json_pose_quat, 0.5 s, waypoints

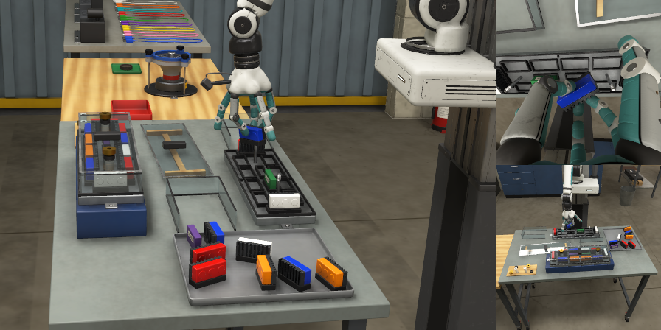R 464 -40 985, -12 4 -99, -78 -62 7, 24, tips 0 -20 147, 89 -29 145, 11 16 146, -12 16 146, -98 -32 141. Base. Camera 696 1819 1583, -11 -93 -35, -99 10 5
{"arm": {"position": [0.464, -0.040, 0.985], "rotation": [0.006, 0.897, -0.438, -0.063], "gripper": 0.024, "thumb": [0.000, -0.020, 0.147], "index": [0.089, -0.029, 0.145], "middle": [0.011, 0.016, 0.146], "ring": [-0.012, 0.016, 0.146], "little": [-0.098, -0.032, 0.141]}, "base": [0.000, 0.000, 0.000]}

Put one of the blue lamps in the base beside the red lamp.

{"arm": {"position": [0.478, -0.105, 0.939], "rotation": [0.032, 0.744, -0.664, -0.068], "gripper": 0.009, "thumb": [0.000, -0.002, 0.137], "index": [0.089, -0.028, 0.145], "middle": [0.008, 0.001, 0.139], "ring": [-0.009, 0.003, 0.140], "little": [-0.101, -0.033, 0.139]}, "base": [0.001, 0.000, 0.000]}
